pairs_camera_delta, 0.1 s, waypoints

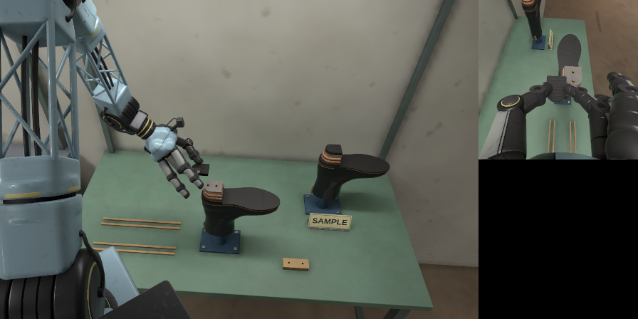R -136 16 1129, 69 54 47, -5 69 -72, 19, tips 0 -23 176, 30 97 176, 0 20 178, -30 100 174. Base. Camera 1151, 4 -72 -69

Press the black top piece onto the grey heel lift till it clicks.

position x=+32 y=+26 z=-20 rotation rx=+0.0 ry=+0.0 rz=-0.1 grip=-14 thumb thumb_x=+0 thumb_y=+20 thumb_z=-9 index index_x=+0 index_y=+0 index_z=+0 middle middle_x=+0 middle_y=-31 middle_z=-16 | base forward=+0 left=+0 turn_left=+0.0
